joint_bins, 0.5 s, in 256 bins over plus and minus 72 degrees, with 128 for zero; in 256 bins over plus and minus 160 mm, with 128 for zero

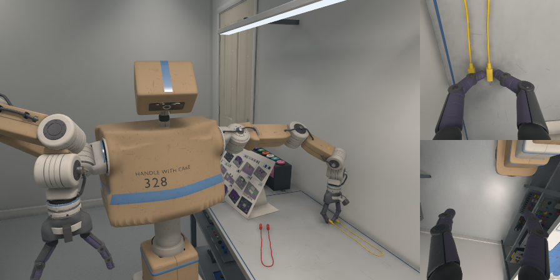R joints 145 42 -131 118 -71 33 68, 338 -320 270, 0 0 -100, 0 100 0, 126, tips 0 -74 146, 0 74 147. L joints 51 91 -89 57 -56 21 146, 148 727 16, 0 0 -100, -12 -99 0, 13, tips 0 15 146, 0 -15 147. Torso joints 513. Base. Camera 931 -299 699, -86 45 -25, 46 89 0

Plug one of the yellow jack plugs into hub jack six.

128 128 128 128 128 128 128 255 128 128 128 128 128 128 128 128 128 128 128 128 128 1 128 104 112 128 161 103 128 128 128 128
